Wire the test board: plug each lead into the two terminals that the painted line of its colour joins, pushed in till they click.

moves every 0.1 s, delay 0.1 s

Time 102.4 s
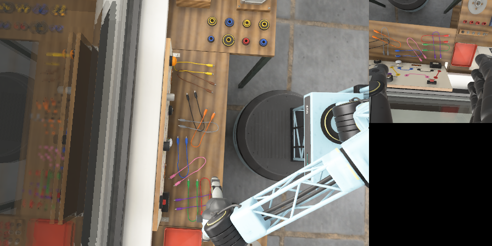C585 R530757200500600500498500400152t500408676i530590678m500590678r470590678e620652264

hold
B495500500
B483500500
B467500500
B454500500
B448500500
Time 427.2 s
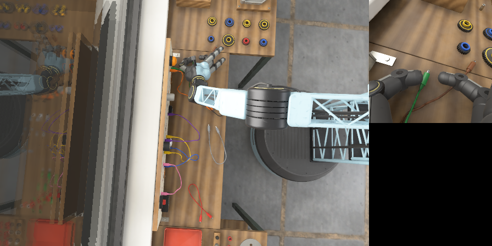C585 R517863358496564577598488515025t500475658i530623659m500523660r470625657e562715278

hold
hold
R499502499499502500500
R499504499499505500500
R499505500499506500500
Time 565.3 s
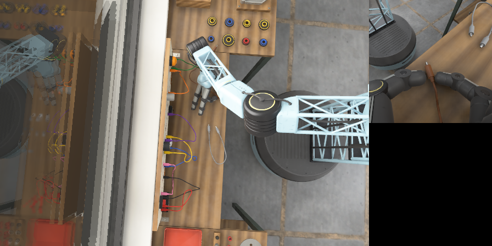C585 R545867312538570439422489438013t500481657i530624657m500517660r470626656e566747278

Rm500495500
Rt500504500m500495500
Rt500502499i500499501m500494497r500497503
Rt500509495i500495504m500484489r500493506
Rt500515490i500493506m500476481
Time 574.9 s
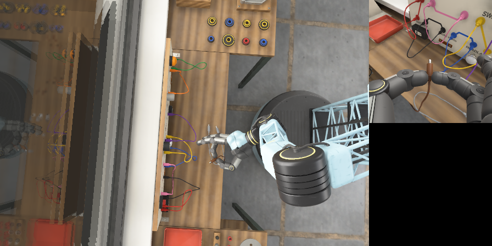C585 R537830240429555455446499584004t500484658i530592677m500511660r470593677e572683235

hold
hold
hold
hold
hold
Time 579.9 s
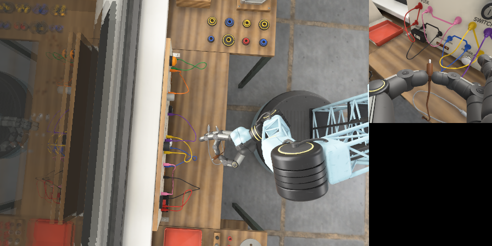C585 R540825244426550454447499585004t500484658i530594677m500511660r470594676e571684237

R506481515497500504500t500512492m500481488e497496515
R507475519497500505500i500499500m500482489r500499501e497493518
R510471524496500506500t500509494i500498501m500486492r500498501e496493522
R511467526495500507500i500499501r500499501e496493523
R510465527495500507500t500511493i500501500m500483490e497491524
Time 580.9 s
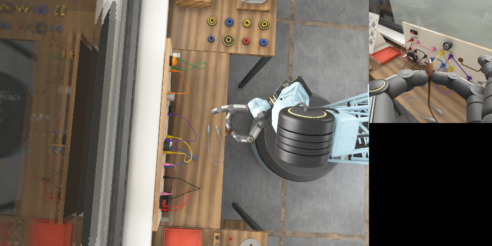C585 R548793269419530450448500585004t500484658i530594676m500511661r470595677e570672257

R493471530498505503500t500520487m500471479e512464550
R490475530498506503500t500519488m500473481r500499500e514467550
R489479530499507502500t500516490i500497501m500477485r500497501e513475535
R488481528499508502500t500512492i500494502m500482489r500495502e510480519
R486482528499509502500t500510494i500496502m500485492r500497501e509484511
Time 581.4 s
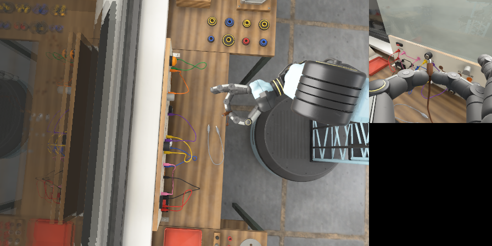C585 R543779285413525458457500590004t500485658i530593677m500512661r470593677e576656277

R482486530499512502500i500500501r500499500
R479492531500514502500i500503499m500485491r500502499
R476496530500516502500t500511493m500483490r500503499
R476498528500516501500t500512492i500502498m500480488r500503499
R479499524500514500500t500514490i500502499m500478485e502496497
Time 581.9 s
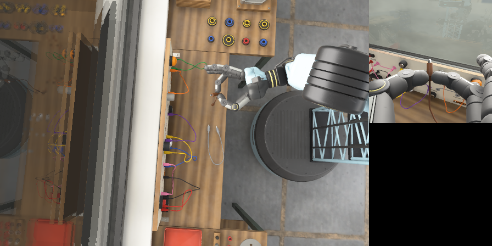C585 R532773301404521479479500598004t500485658i530592677m500512661r470593677e579650283

R483500521500512500500t500516489m500475483
R485500517500511500500t500518487m500472480
R487500515501510500500t500519486m500470478
R488501514501510501500
R490503512500509501500
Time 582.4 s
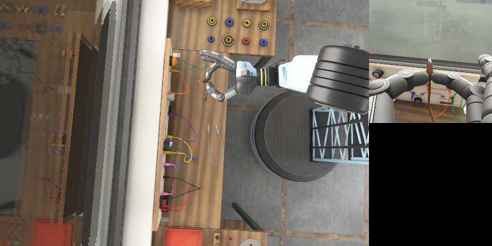C585 R523773311402521499499500600004t500485658i530594676m500512661r470594677e580648282

R493502507500506500500
Rt500516489i500498501m500474482r500499500
Rt500513491i500495502m500479486r500495502
R501500500t500510493i500495502m500484490
Ri500498501m500485491r500499500
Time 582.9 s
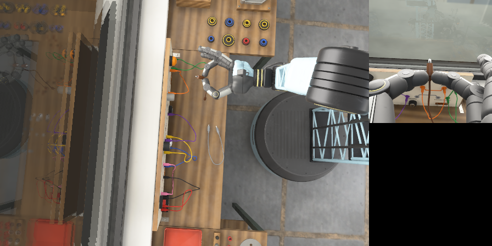C585 R521774314402520506506500600004t500485658i530593677m500511661r470592677e580648282

Rt500510494i500502499r500502499
hold
Ri500503499r500503499
hold
hold
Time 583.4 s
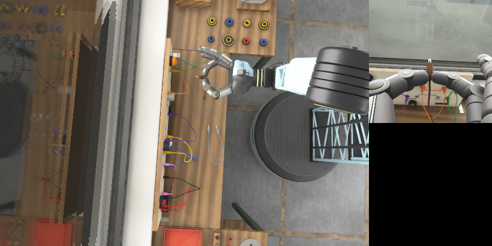C585 R521774314402520506506500600004t500484658i530593677m500511661r470593677e580648282

hold
hold
hold
hold
hold
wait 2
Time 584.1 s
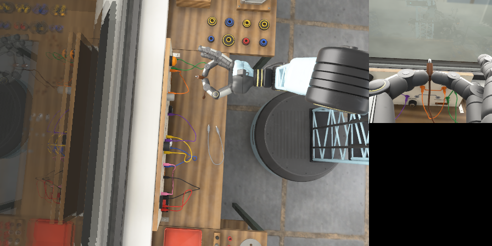C585 R521774314402520506506500600004t500484658i530594677m500511661r470593677e580648282

R500505500500501500500
R500511499
R501514497500501500500
R501513495500501499500
R501511490500501498500e496507490
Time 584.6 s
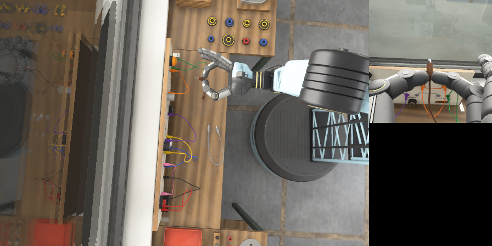C585 R521778313402520507507500600004t500484658i530594677m500511661r470593677e578652282

R501510486500501498500
R500512485500501498500
R500514488500502498500
R501515492
R501513492500501499500
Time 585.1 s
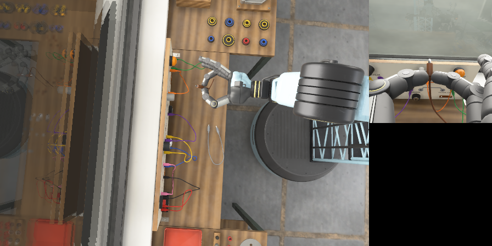C585 R521785307403524509509500600004t500484658i530594677m500511661r470593677e576656277

R500513487499501497500
R499514479497501495500e500500486
R497521470495501491500
R496528465493501488500t500511493i500501499m500483490r500501499
R495531465491502487500
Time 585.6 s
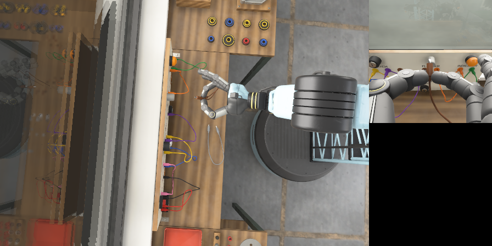C585 R521795296406533510511504599004t500484658i530594677m500511661r470593677e574658272

R494531468490501487500t500512492m500480488
R492528471490500487500t500514490m500478485e502497496
R490526475490500487500t500516489m500475482
R487524478490499486500t500518488m500472480
R486522482490499486500t500519486m500470477
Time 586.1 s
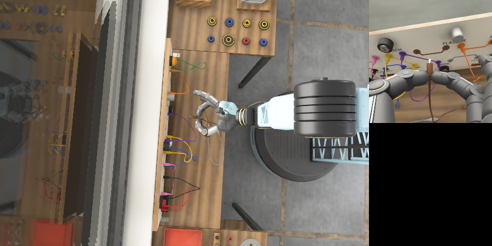C585 R517811280416554503515518597004t500485658i530595676m500511661r470594676e575658269

R485520484490499487500
R485520484490498487500
R484517488490497488500
R484513492491497488500
R485510497492497489500
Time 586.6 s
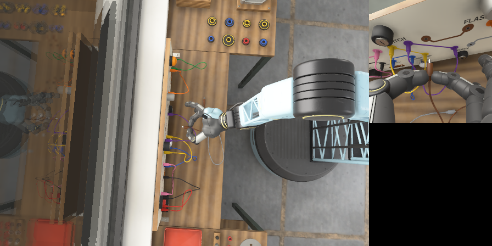C585 R509822272431571490519531593004t500484659i530595676m500511661r470594676e575658279

R484508498492496489500e502504538
R482507500493496490500e502508542
R480505502494497492500e503510542
R480503502
R481500501
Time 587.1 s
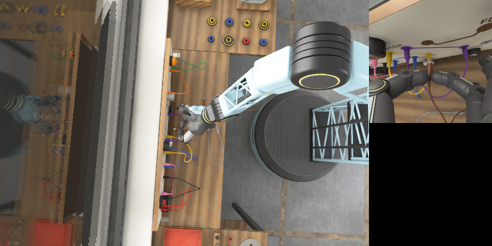C585 R500826271444580478520539590004t500484659i530595676m500511661r470594676e575661297

R487499500499499500500t500518487i500499501m500472479r500500501
Rt500515490i500496502m500476484r500497502
R500500502500500500500t500512492i500494503m500481488r500494503
Rt500510494i500496501m500485491r500496501
Ri500500499r500499500
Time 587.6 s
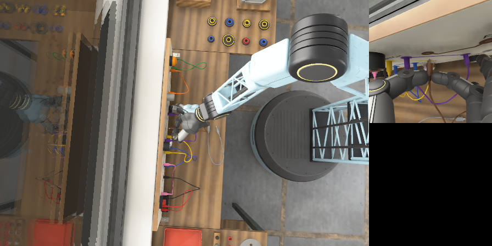C585 R495826271445580477520539590004t500484659i530591678m500511661r470591678e575664302

Ri500503499r500503499
hold
hold
R500500499i500501499r500502499
R495500498499500499500
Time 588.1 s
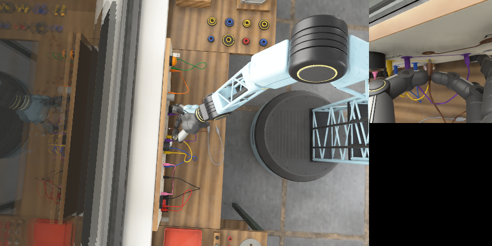C585 R495826271445580477520539590004t500484659i530593677m500511661r470593677e575664302

R491500498499499498500
R491499500
R494498501500500501500
R497498500501501504500
R499499499502502508500t500511493i500501500m500483490
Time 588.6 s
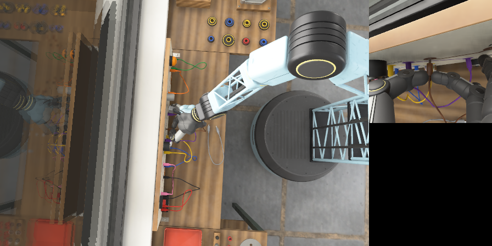C585 R492826271445580476520540590004t500484659i530594676m500511661r470594676e575665304

R499501499503504512500t500513491m500481487
R500501500503505514500t500514490m500478485
R500501500504505515500t500516489m500475483e490509462
R500501500504505515500t500518487m500473480
R500502500504505515500t500520486m500470478
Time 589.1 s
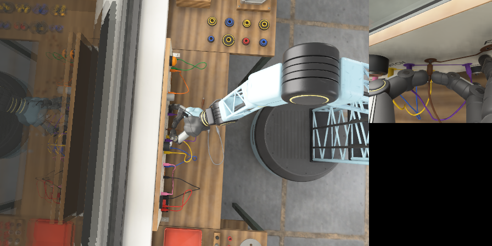C585 R492826271428567484517539591004t500484659i530595676m500511661r470594676e572667289

R500502500504505515500e491520475
R500502500504505515500
R500502499503505515500
R499502500503505515500
R499502501503505516500m500469477
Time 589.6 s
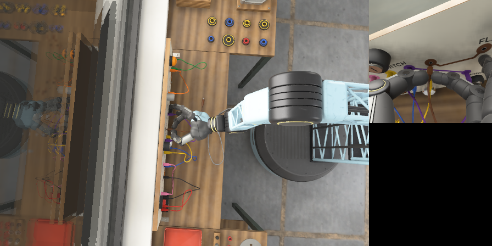C585 R493826271412547494514538592004t500484659i530595676m500511661r470595676e567677277

R498502500503505516500e492533486
R498503500503505516500
R497502500503505516500
R496502500503505516500
R496503500503505515500
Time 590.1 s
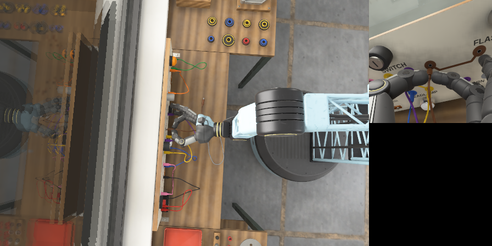C585 R493826271402522503511536593004t500484659i530595676m500511661r470595676e563694272

R496503499503505515500
R496502499502505514500
R495502500502504512500
R495501500501502507500
hold
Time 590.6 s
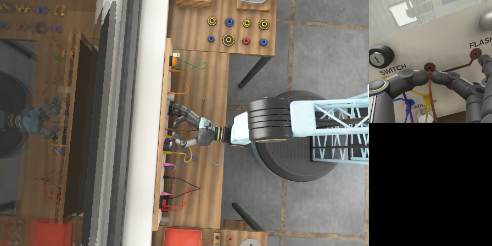C585 R493827271401499511510534593004t500484659i530595676m500511661r470595676e562711269

hold
R497500500
R499500499
R502499499
R504498499
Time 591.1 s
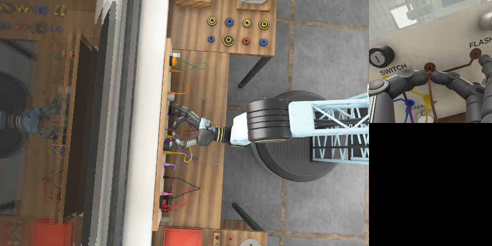C585 R493827271401498512510534593004t500484659i530595676m500511661r470595676e562713268

R505497500t500518489i500498501m500473481r500498501
R504496501t500515491i500494502m500477485r500494502e499496497
R502497501t500511493m500482489
Ri500498501m500483490r500498501
Rt500511493i500502500r500502499
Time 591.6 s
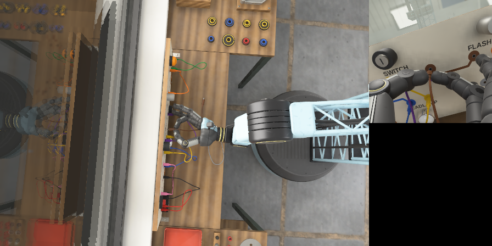C585 R495825271401498511510534593004t500484659i530590678m500511662r470590678e562711268

hold
Ri500503499r500503499
hold
R499500501499501502500
R499500501499502503500
R500501500500502504500
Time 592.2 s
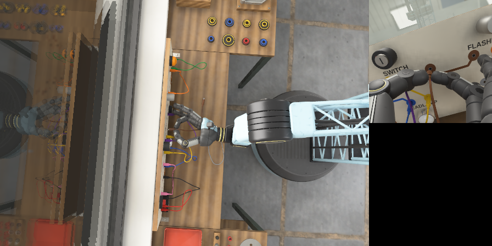C585 R495825271401497512510535593004t500485659i530594677m500511662r470594677e562712268

R500501500500502504500
R499502501500502504500
R498500501500502504500
R499501500500502504500
R499501500499502504500
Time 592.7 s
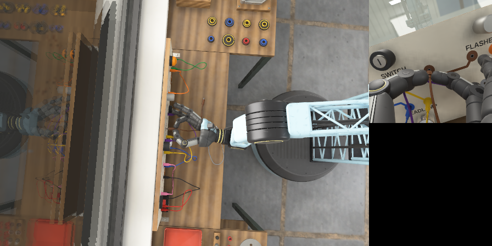C585 R494826271402491516511536593004t500485659i530594677m500511662r470594677e562717268

R498501500499501504500
R497500501
R496499501
R496498501
Rt500513492m500480487r500501499
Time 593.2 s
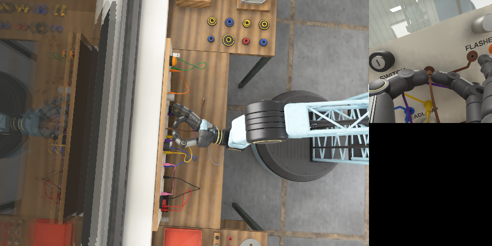C585 R493826271403486517511538592004t500485659i530594677m500511662r470594677e562720268

Rt500514491m500477485
Rt500516489m500474482
Rt500518488m500472480
Rt500520486m500468476
R497501500
R497502499500499500500
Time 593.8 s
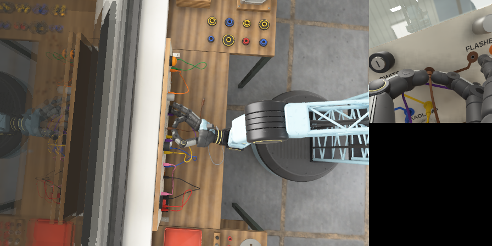C585 R493825272403486517511537592004t500485659i530594677m500511662r470594676e562720268

R497502499
R497501500500499499500
R497501500500499498500
R497500500500499498500
R497500500500499498500
